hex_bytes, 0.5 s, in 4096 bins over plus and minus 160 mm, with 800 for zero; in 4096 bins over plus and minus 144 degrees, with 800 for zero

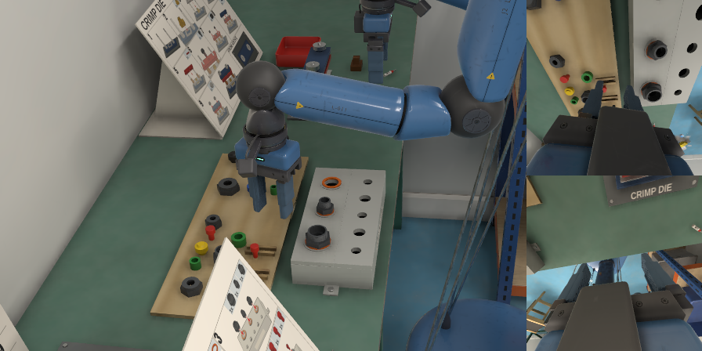R 174 727 1461, 0 100 0, 21 0 98, 94. L -49 769 1061, 1 100 0, 87 0 -49, 40. Base. Camera 857, -5 55 83, 100 8 0

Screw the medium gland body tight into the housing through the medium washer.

8008008008008008000005585B68FB7FE7FF50B944800800800
